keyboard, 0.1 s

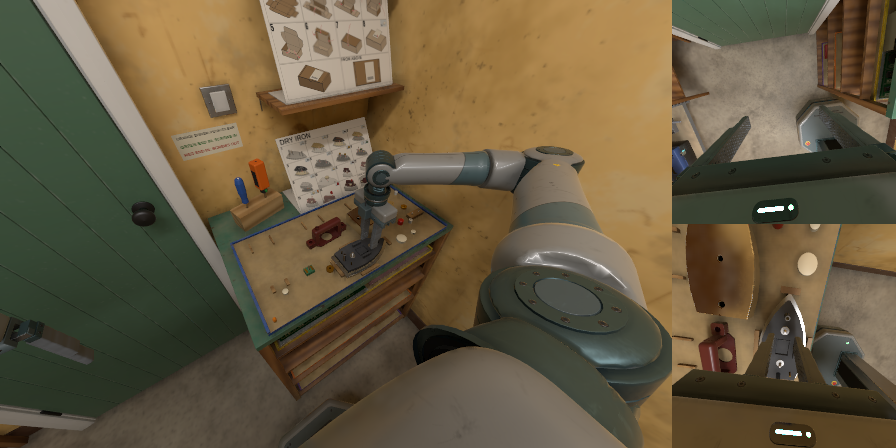R 107 542 479, 0 100 1, 55 1 -84, 36. L -534 479 90, 0 100 0, 83 0 56, 128. Base. Head -34 44. Camera 621, 0 70 71, 100 0 0

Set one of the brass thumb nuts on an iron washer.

R> a22 r1 s13
